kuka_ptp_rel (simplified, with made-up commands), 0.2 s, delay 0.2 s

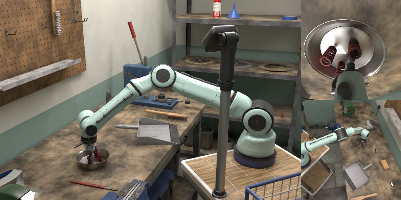R joints -49 66 33 69 -37 56 84, 610 564 14, 0 -1 -100, -5 100 -1, 0. Camera -756 797 789, 88 -34 -34, -37 -93 -2

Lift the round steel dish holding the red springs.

PTP_REL {A1 0.07, A2 -0.42, A3 0.12, A4 0.01, A5 0.19, A6 0.39, A7 -0.13}
